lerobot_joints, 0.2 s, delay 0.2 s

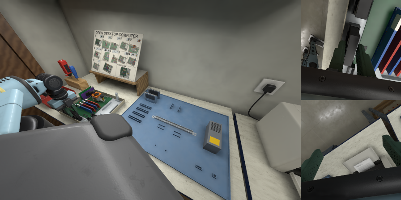R joints 27 116 39 114 -49 108 -140, 331 -374 400, 0 0 -100, 0 100 0, 110. L joints 125 139 -101 111 84 -85 -93, 98 658 63, 0 -1 -100, 91 41 0, 21. Torso joints 378. Base. Head 49 41. Camera 180 64 508, 49 56 -66, 75 -66 0
{"right_j1.pos": 27.2, "right_j2.pos": 116.5, "right_j3.pos": 38.9, "right_j4.pos": 113.6, "right_j5.pos": -49.1, "right_j6.pos": 108.1, "right_j7.pos": -139.7, "right_grip.pos": 100, "left_j1.pos": 124.8, "left_j2.pos": 138.9, "left_j3.pos": -100.7, "left_j4.pos": 110.9, "left_j5.pos": 84.0, "left_j6.pos": -85.2, "left_j7.pos": -93.0, "left_grip.pos": 19, "t1.pos": 378.2, "forward.pos": 0.0, "left.pos": 0.0, "turn_left.pos": 0.0, "pan.pos": 48.8, "tilt.pos": 41.3}

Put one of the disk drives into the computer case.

{"right_j1.pos": 27.3, "right_j2.pos": 116.6, "right_j3.pos": 38.9, "right_j4.pos": 113.4, "right_j5.pos": -49.0, "right_j6.pos": 108.2, "right_j7.pos": -139.8, "right_grip.pos": 100, "left_j1.pos": 122.8, "left_j2.pos": 134.7, "left_j3.pos": -91.0, "left_j4.pos": 115.0, "left_j5.pos": 88.7, "left_j6.pos": -92.5, "left_j7.pos": -85.9, "left_grip.pos": 19, "t1.pos": 377.2, "forward.pos": 0.0, "left.pos": -0.2, "turn_left.pos": 0.0, "pan.pos": 48.7, "tilt.pos": 41.3}
